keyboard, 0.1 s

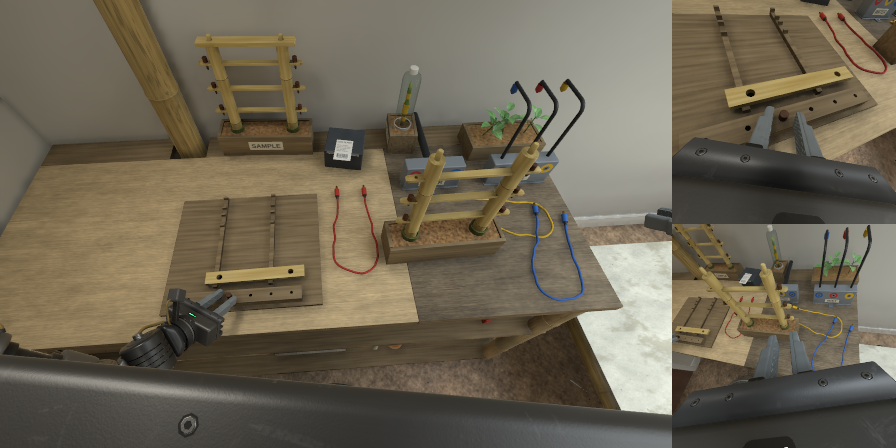R 481 397 264, -32 62 72, 91 0 41, 17. L -264 743 269, 35 58 73, 90 0 -43, 29. Base. Head 5 57. Camera 795, 0 84 54, 100 0 0

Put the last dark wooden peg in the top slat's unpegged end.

L> w1
